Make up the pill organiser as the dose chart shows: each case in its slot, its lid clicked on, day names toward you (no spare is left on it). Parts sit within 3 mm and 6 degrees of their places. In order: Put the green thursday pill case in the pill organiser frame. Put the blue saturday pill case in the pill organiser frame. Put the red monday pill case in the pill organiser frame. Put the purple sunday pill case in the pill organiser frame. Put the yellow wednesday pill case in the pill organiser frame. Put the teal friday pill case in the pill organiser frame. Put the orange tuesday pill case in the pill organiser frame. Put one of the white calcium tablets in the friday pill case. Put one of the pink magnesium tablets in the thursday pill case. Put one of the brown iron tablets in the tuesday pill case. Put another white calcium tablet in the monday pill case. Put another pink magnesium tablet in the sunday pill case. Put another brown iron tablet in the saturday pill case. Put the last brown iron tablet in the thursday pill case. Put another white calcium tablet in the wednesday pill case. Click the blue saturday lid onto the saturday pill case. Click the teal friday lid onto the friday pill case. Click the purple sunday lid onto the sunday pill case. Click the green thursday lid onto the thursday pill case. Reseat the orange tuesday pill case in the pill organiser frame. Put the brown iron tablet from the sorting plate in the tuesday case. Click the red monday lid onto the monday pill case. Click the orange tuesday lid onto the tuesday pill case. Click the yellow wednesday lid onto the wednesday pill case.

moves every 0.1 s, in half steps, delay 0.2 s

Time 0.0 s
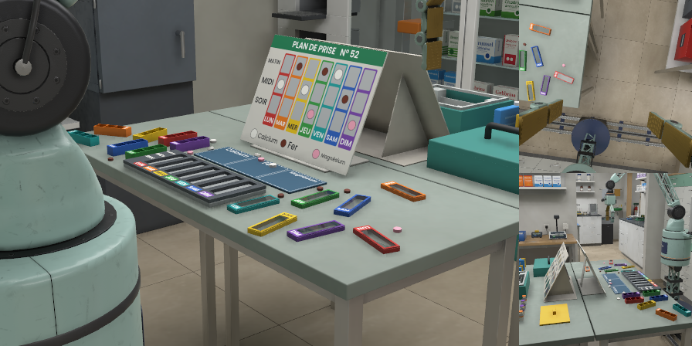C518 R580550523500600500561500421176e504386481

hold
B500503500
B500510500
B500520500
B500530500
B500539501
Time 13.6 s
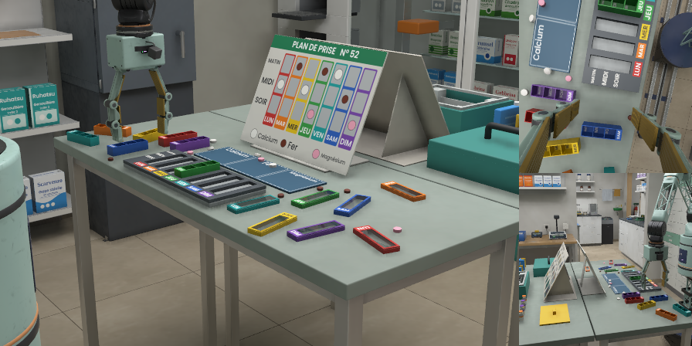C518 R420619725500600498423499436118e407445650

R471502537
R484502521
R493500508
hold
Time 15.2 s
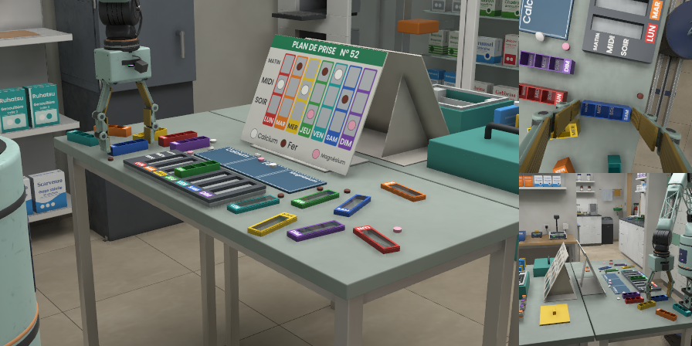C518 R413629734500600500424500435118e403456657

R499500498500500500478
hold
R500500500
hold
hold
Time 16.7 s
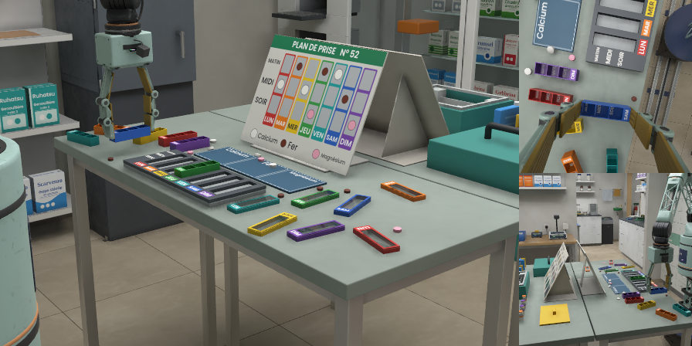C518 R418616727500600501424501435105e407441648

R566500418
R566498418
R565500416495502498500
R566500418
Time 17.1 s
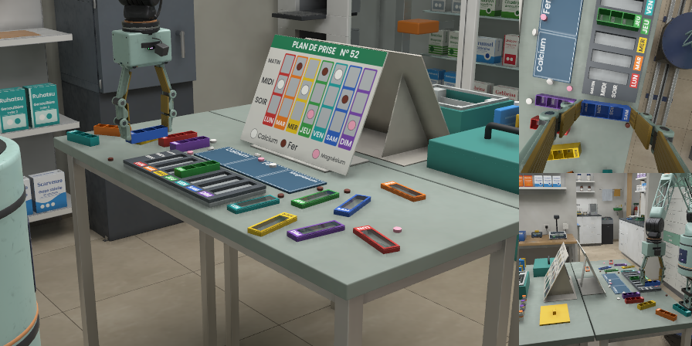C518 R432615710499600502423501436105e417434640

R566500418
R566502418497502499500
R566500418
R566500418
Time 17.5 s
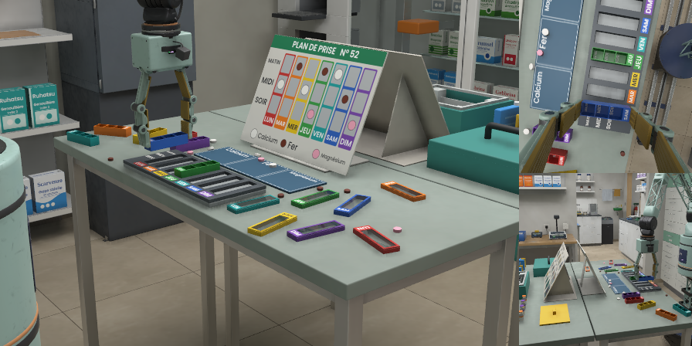C518 R447615692500600501423501437105e428428633

R566500418496502500500
R566498418
R565500416
R566504418496502497500
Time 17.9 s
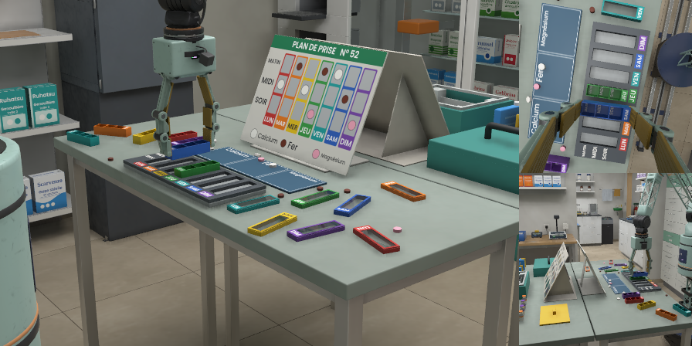C518 R461615674499600501422500438105e440424624

R564508421
R547520441
R530534462
R514534484
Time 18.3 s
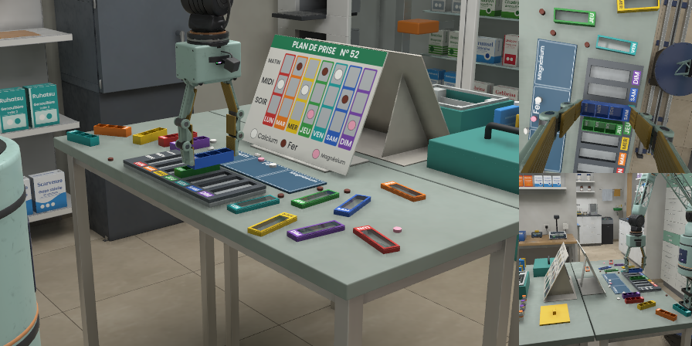C518 R475616657499600501421500438105e452423616

R504522494
hold
hold
R500500500500502500500
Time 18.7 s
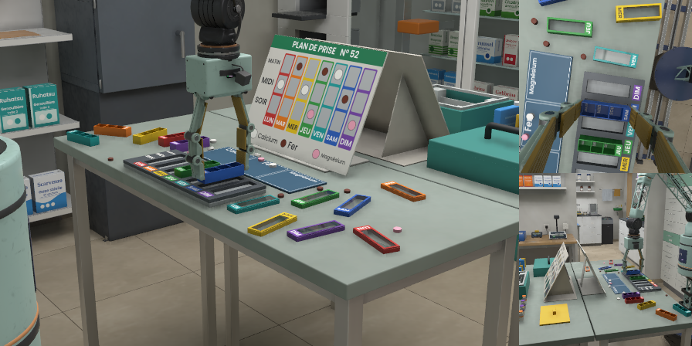C518 R478622653500600500421500438105e454427618

hold
R501502502
R500504500
R500508500
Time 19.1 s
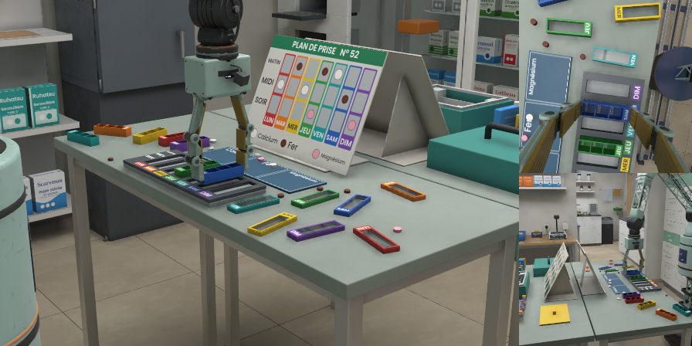C518 R478622653500600500421500439105e454427618

R500510500
R500510500
R500510500
R500510500
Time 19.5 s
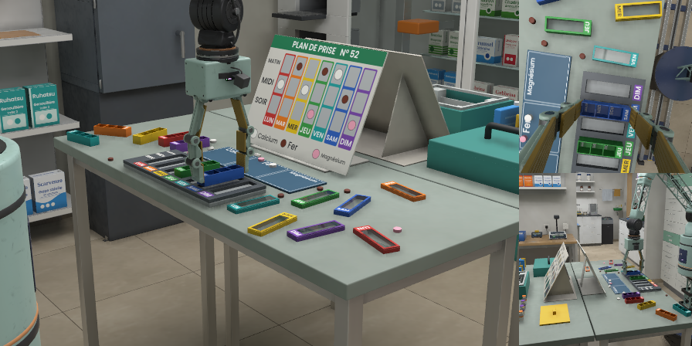C518 R478624653500600500421500439105e455429619

R500508500
R500506500
hold
hold
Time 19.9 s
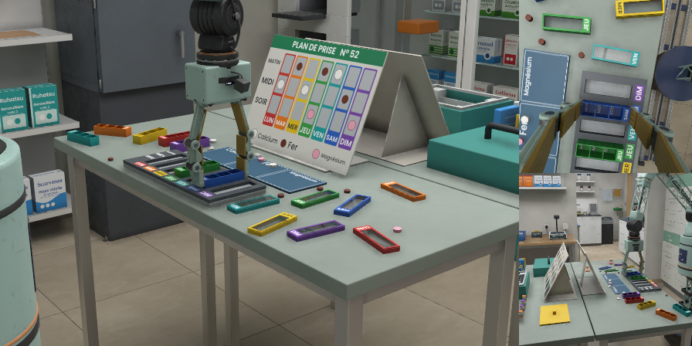C518 R478626653500600500421500439105e456430620

hold
R500500500500500500513
hold
hold
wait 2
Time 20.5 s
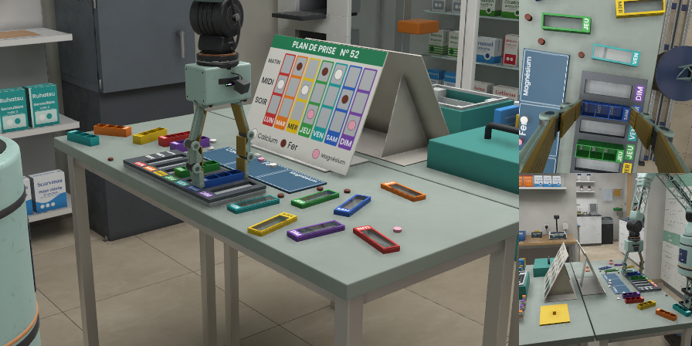C518 R478626653500600500421500439110e456430620

hold
R500496500
R499476503
R496458513
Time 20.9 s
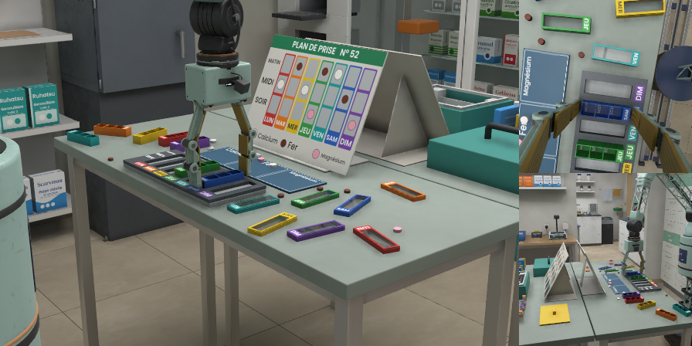C518 R478626653500600500421500439118e456430620

R484462548
R473480585
R466494606
R464498607
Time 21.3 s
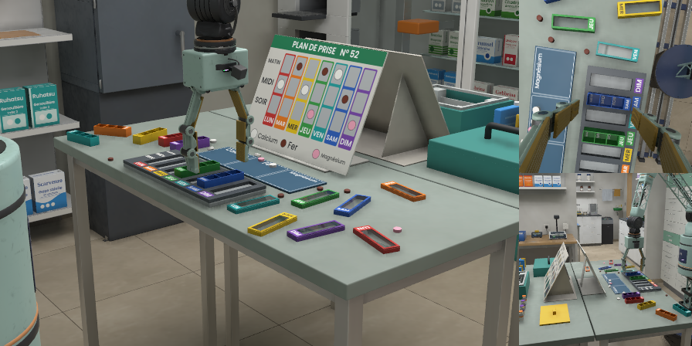C518 R475618663500600500421500439118e449426621

R466502606
R466504606
R464502607
R463502605504500500500
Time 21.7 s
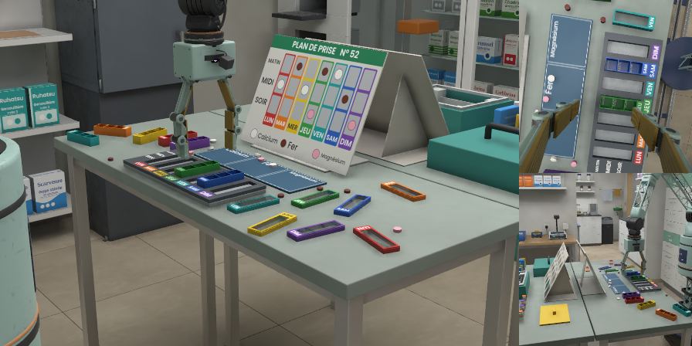C518 R467618686500600498421499439118e440433632

R466502606
R465502605
R466502606
R466504606
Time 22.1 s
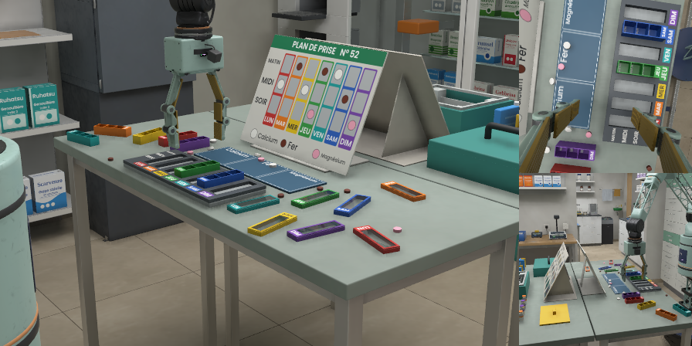C518 R459618709500600498421499439118e433442641

R466504606
R466504606
R465502605
R467502604
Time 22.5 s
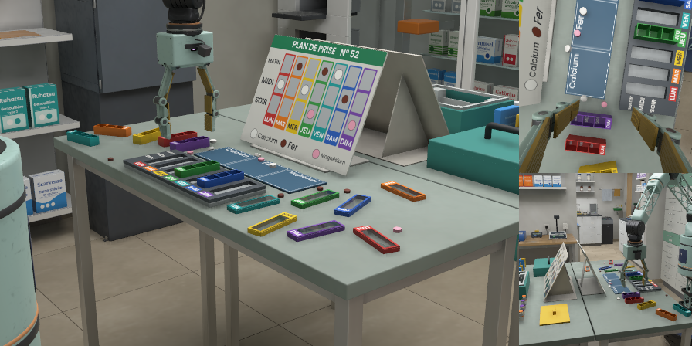C518 R451618732500600498421499439118e426454651

R471502590
R479504571
R485504546
R491502527
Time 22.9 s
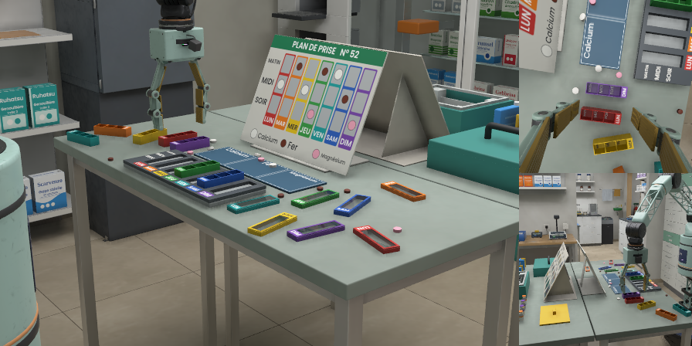C518 R445618751500600498421499439118e421467659

hold
R502500504
hold
hold
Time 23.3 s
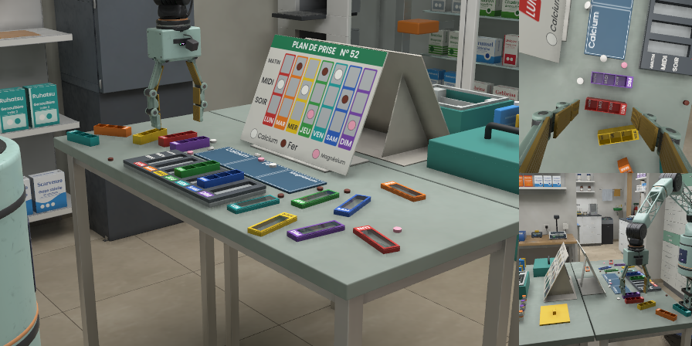C518 R444619755500600499421500439118e420469660

R500516500
R499534498
R499546498
R499540498
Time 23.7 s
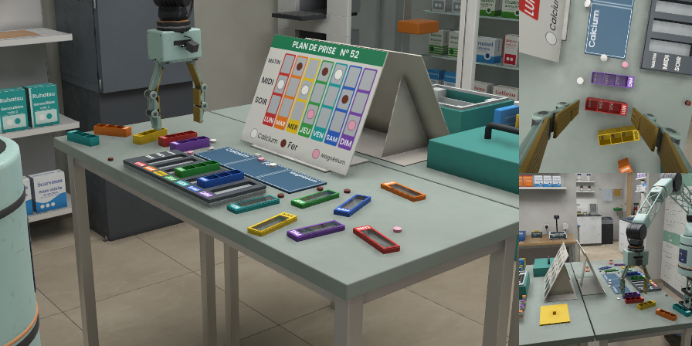C518 R444622755500600500421500439118e421471660

R500528500
R501514502
hold
hold
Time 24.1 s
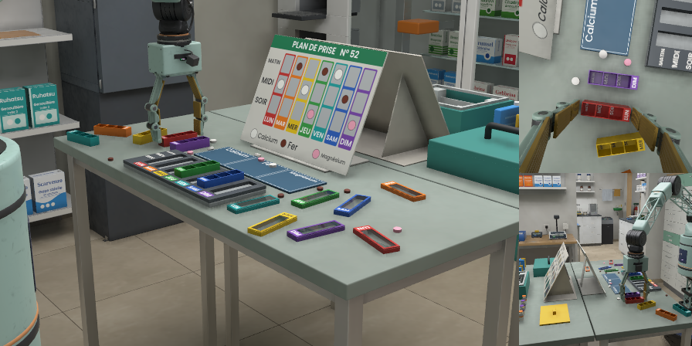C518 R444629754500600500421500439118e421475662

R500500500500502500478
hold
hold
hold
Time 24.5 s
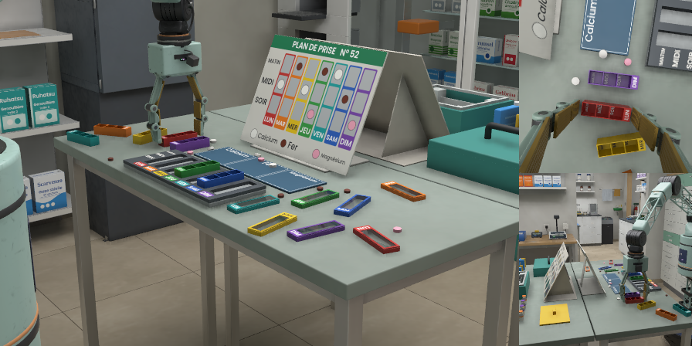C518 R444628754500600500420500440113e421475662

hold
hold
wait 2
R500478500
R498454496
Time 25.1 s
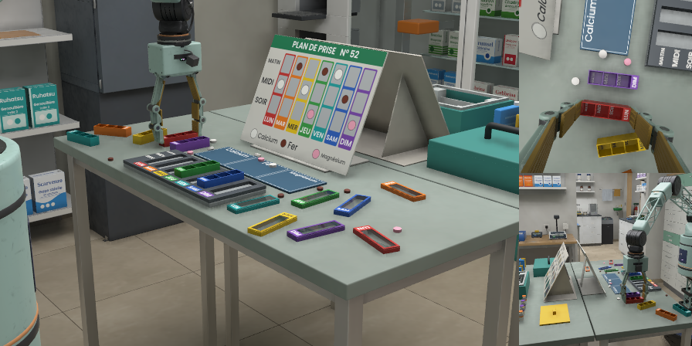C518 R444628754500600500420500440105e421475662

R498434474
R498438447
R497458423
R496482406
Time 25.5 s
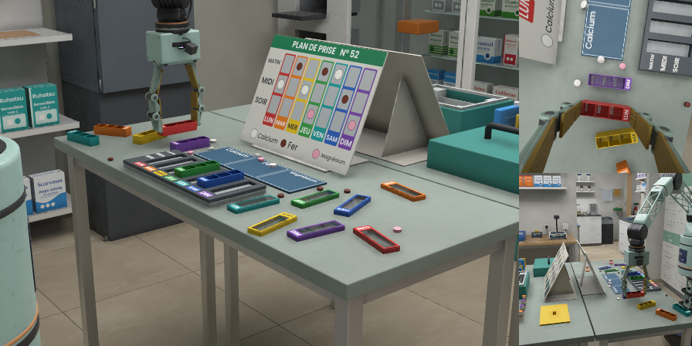C518 R443617749501600501420501440105e420462656

R497498399
R496498397495498503500
R496498397
R497502399
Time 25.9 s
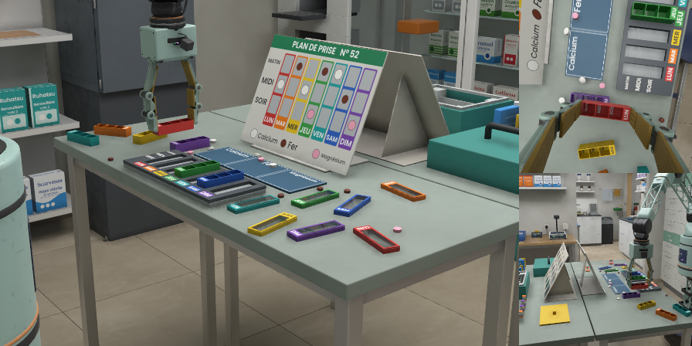C518 R443614728500600502421502439105e421445647

R497504399
R497510403
R497522428
R497534454
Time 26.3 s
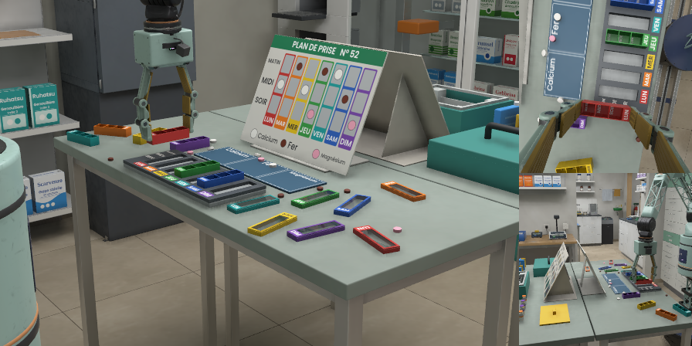C518 R442615706500600502421501439105e423434639

R499532480
R499520494
R499508498499500498500
R500504500
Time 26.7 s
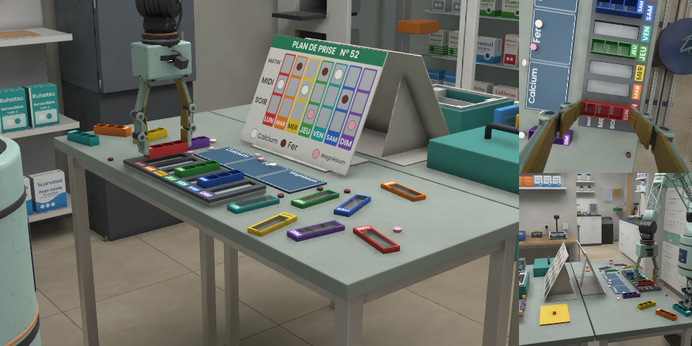C518 R442621700499600500421499439105e424436640

hold
hold
hold
R500504500
R500508500
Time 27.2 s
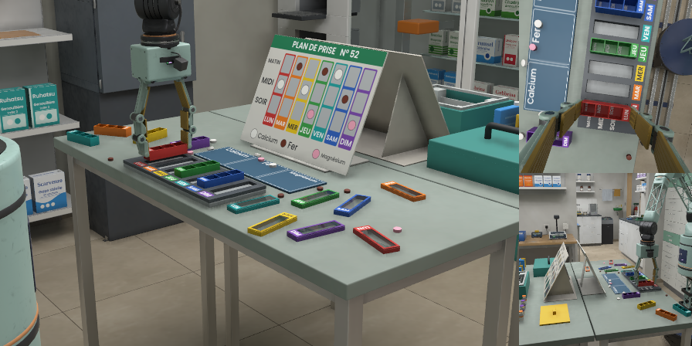C518 R442622700500600500421500439105e423437641

R500510500
R500510500
R501510502
R501508502
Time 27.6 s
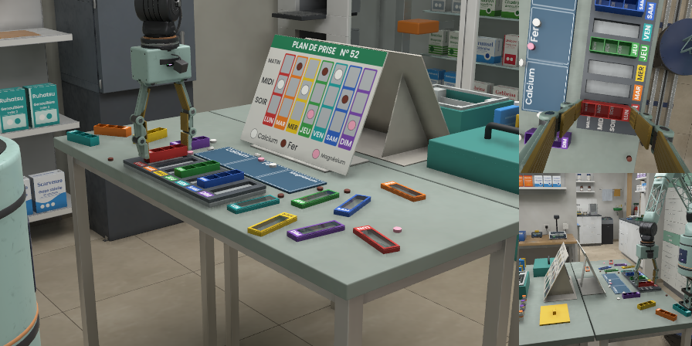C518 R442623700500600500421500439105e424438642

R500506500
R500506500
hold
hold
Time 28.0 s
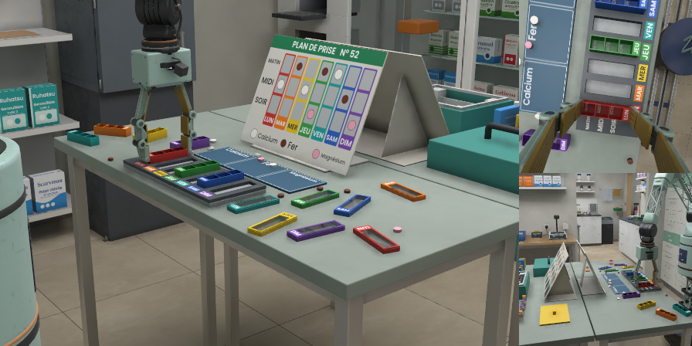C518 R442625700500600500421500439105e424439642

hold
R500500500500500500513
hold
hold
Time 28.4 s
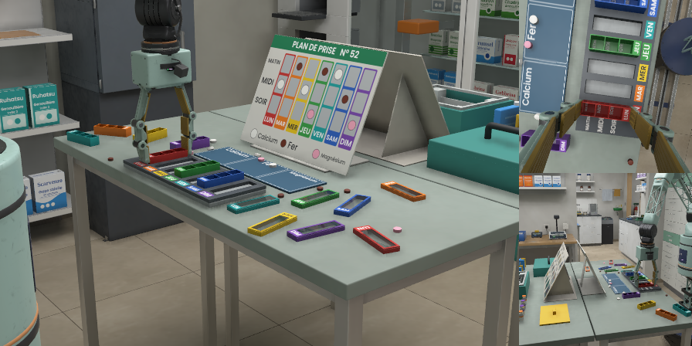C518 R442625700500600500421500439105e424439642

hold
hold
hold
R500490500
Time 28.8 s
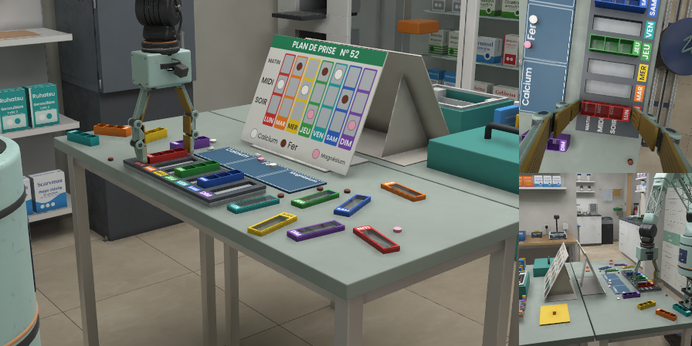C518 R442626700500600500421500439118e424439642

R501468502
R508460525
R518470563
R526490588498498501500
R528498596
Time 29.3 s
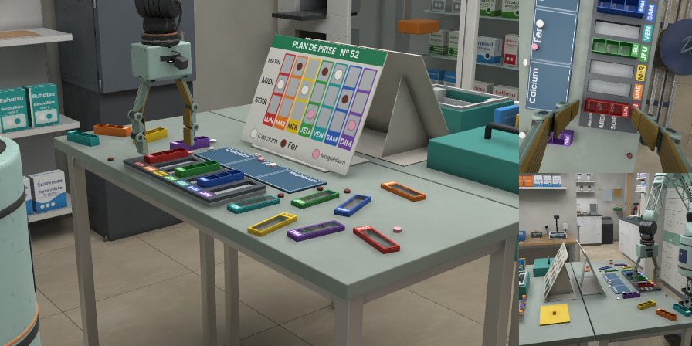C518 R443619704500600501421501439118e424437641

R528500596
R528504598
R526506588
R521504574
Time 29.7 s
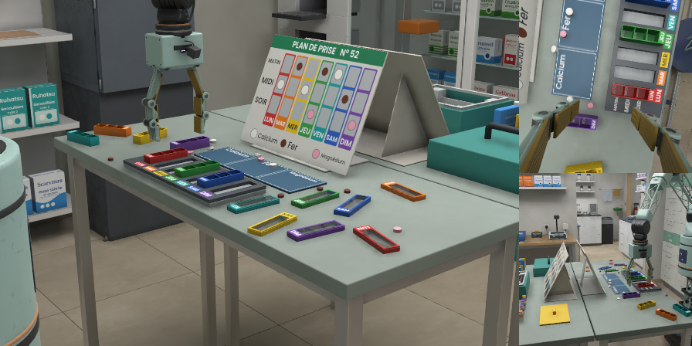C518 R449618724499600498421498438118e426450649

R513504554
R508504534
R504502518
hold
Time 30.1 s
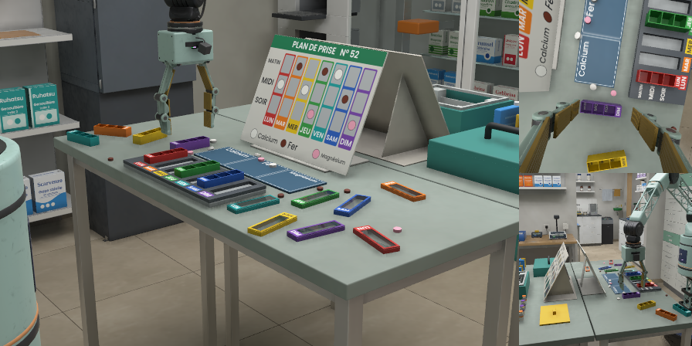C518 R453619738499600498421498438118e427459653

hold
hold
hold
R500518500
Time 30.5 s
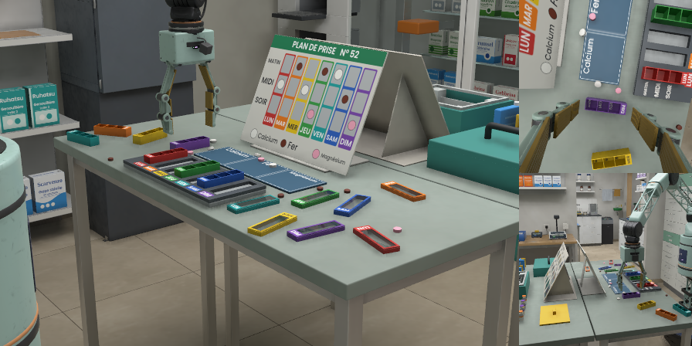C518 R453619740500600499421500438118e427459653

R499534498
R499546498
R500540500
R500526500
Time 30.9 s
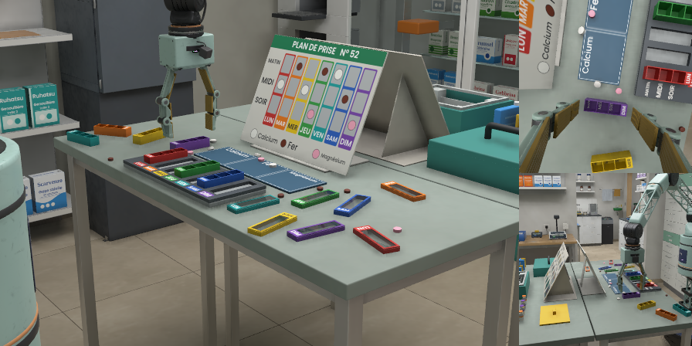C518 R453624739500600499421500438118e427463655

R500514500
hold
hold
hold
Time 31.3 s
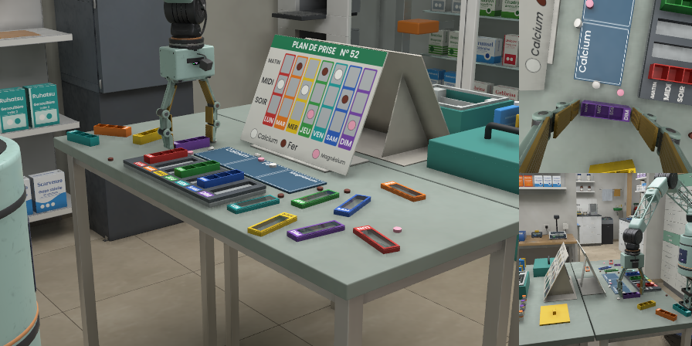C518 R453629739500600500421500438118e428465656

R500498500500500500478
hold
hold
hold
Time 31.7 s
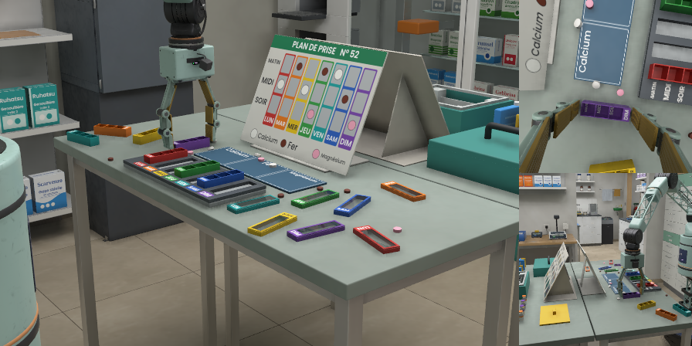C518 R453629739500600500421500438111e428465656

hold
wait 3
R500478500
R501454497
R507434474
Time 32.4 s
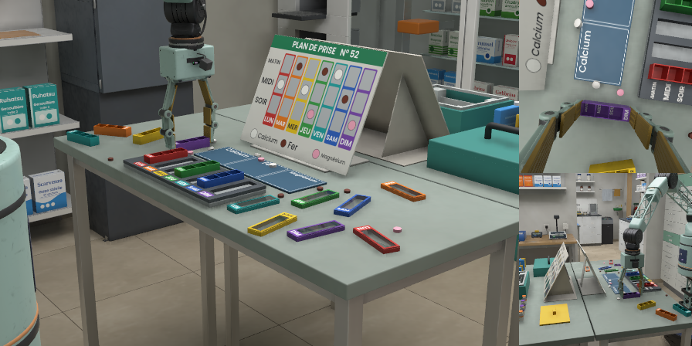C518 R453628739500600500421500438105e427464655

R517438449
R526458422
R531482409
R532500403
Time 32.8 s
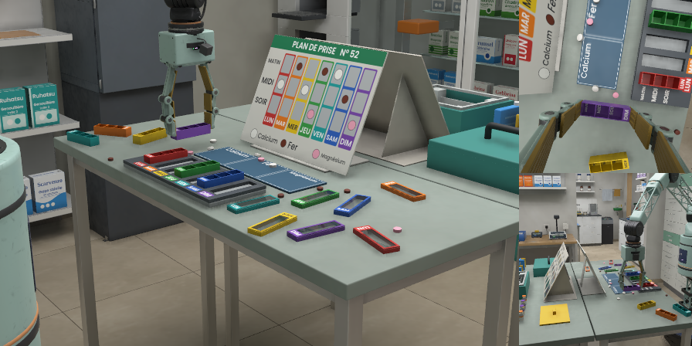C518 R455615732501600501421502438105e429449647

R533500401
R531500402
R533500401
R532500403
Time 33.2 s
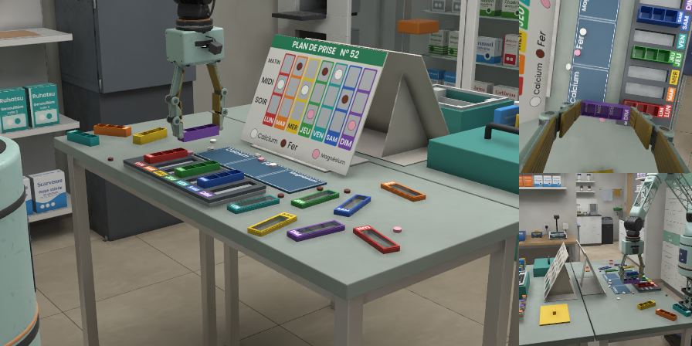C518 R462615711500600502421501438105e435438638

R534500403
R532500403
R531500402
R533502401
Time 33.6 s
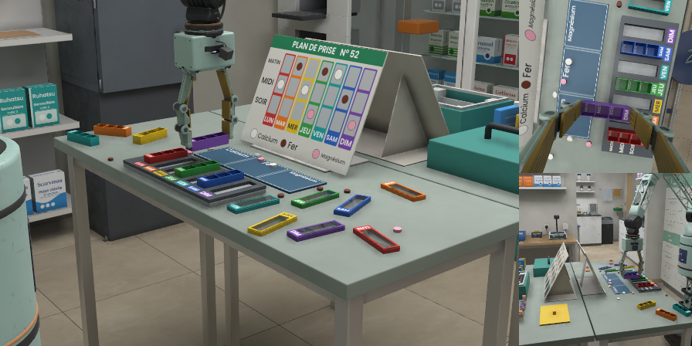C518 R470615690500600501421501438105e442431629

R533500401
R531500402
R532500403
R532502403
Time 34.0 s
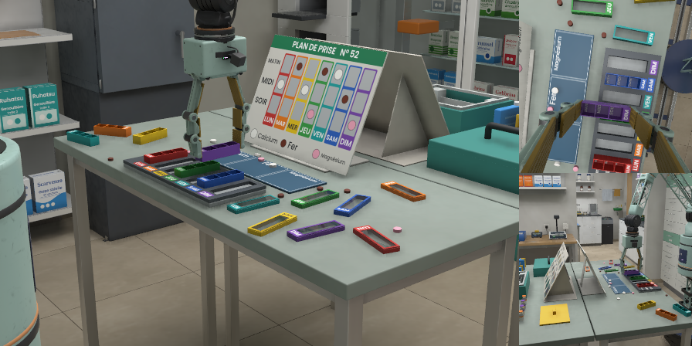C518 R477615668500600501421501438105e450425619

R530508407
R523522430
R514534457497502499500
R506532481
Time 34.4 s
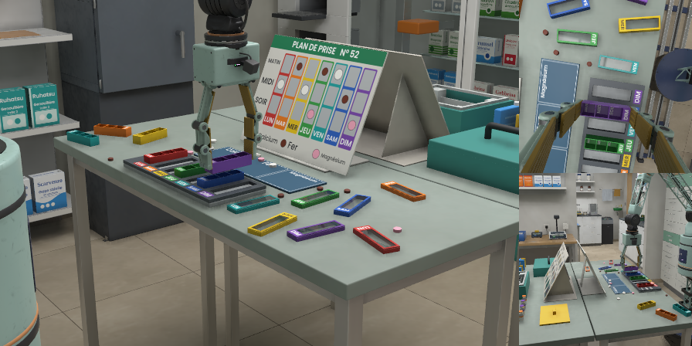C518 R484616648500600501421501438105e458422611

R501520493
R499508498
hold
R500500500
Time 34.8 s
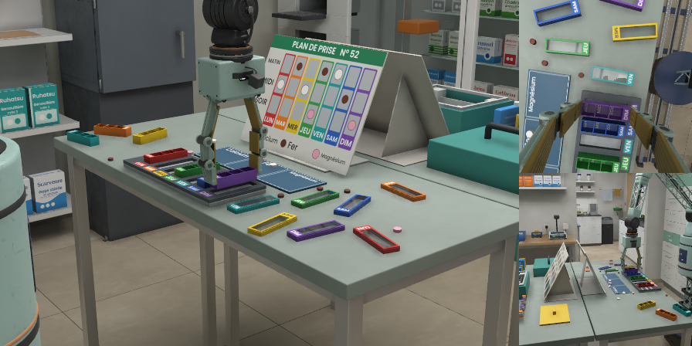C518 R485622644500600500421500439105e461426612

hold
hold
R500504500
R500508500
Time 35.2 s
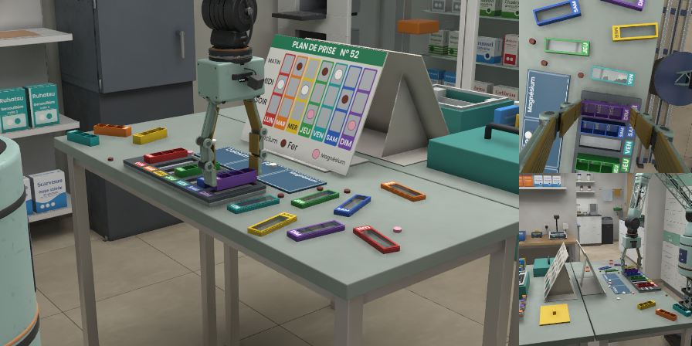C518 R485622644500600500421500439105e461426613

R500510500
R500510500
R500510500
R500510500
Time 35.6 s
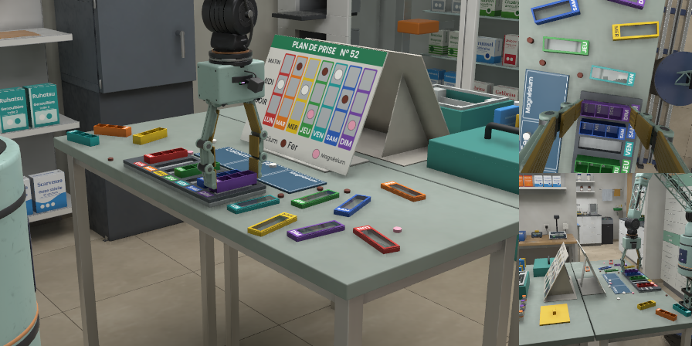C518 R485624644500600500421500439105e462427613

R500508500
R500506500
hold
hold
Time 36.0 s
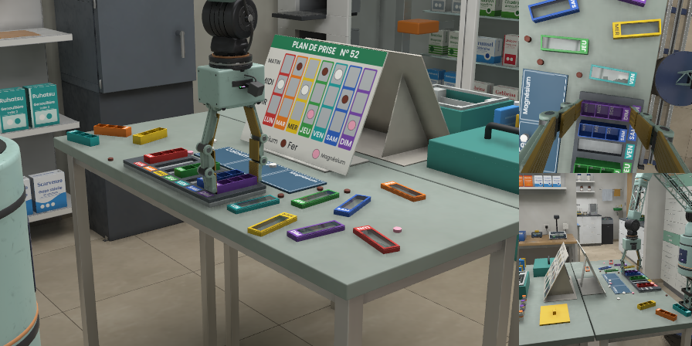C518 R485626644500600500421500439105e462429614

hold
R500502500500500500513
hold
hold
R500500500
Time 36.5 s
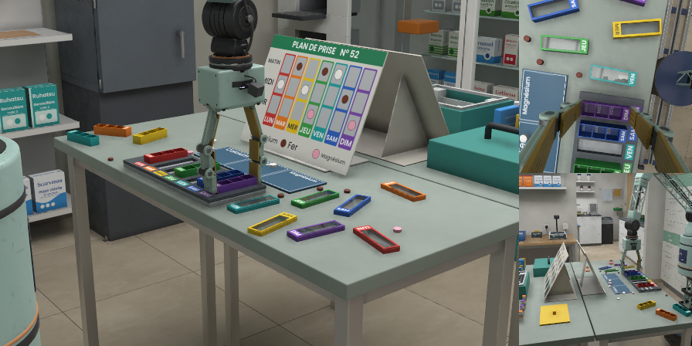C518 R485626644500600500421500439112e462429615

hold
hold
R498488501
R497466504
R487458524500498500500
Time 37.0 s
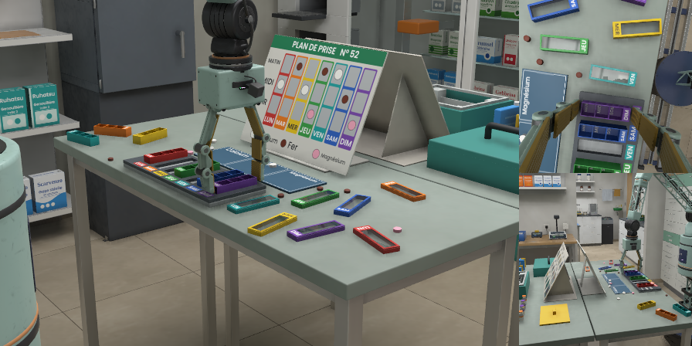C518 R485626644500600500421500439118e462428614

R471470559500496500500
R458488586498494501500
R453496595498494501500
R452500593500494500500
